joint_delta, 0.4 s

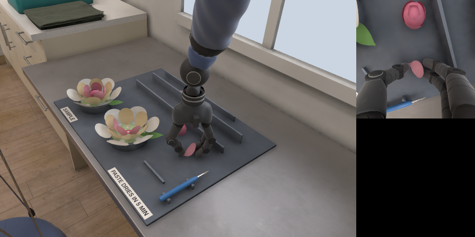R joints 72 79 -119 108 -45 -17 161, 453 -597 32, 1 0 -100, 68 -74 0, 30, tips 0 -27 176, 15 27 178, -15 25 178. Torso joints 921. Base. Camera -132 -900 634, 69 41 -60, 53 -85 3

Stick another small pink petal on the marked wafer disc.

R507511508515483498504488t500506500i500494500m500492500 B500500500
